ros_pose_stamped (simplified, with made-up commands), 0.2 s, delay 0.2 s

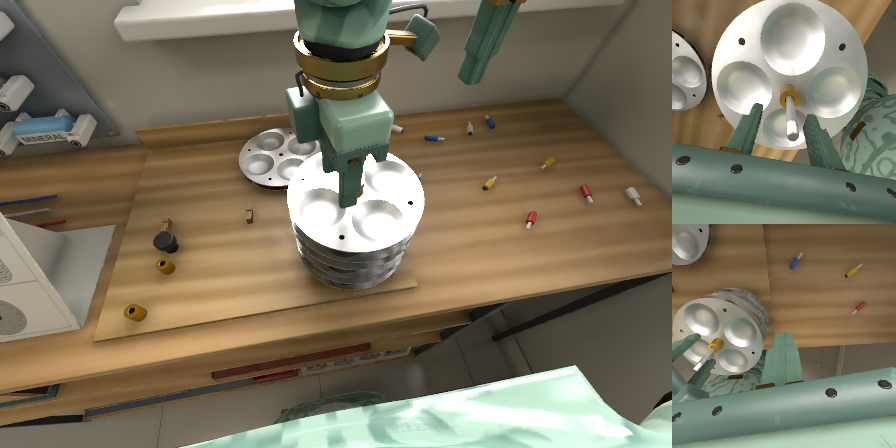R 455 -211 281, 0 1 -100, 16 -99 -1, 0. L 398 -53 195, 1 0 -100, -98 -17 -1, 48. Base. Camera 179 -12 438, 54 -9 -84, -17 -99 0
right_pose: {position: {x: 0.4551, y: -0.2113, z: 0.2810}, orientation: {x: -0.997, y: -0.081, z: 0.000, w: 0.004}}
right_gripper: {position: 0.0000}
left_pose: {position: {x: 0.3981, y: -0.0533, z: 0.1954}, orientation: {x: -0.766, y: 0.642, z: -0.001, w: 0.003}}
left_gripper: {position: 0.0477}
base: {forward: 0.0000, left: 0.0000, turn_left: 0.000}

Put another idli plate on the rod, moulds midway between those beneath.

right_pose: {position: {x: 0.4992, y: -0.1758, z: 0.2413}, orientation: {x: -1.000, y: -0.003, z: -0.002, w: 0.003}}
right_gripper: {position: 0.0002}
left_pose: {position: {x: 0.4293, y: 0.0149, z: 0.2005}, orientation: {x: -0.756, y: 0.654, z: -0.006, w: -0.002}}
left_gripper: {position: 0.0717}
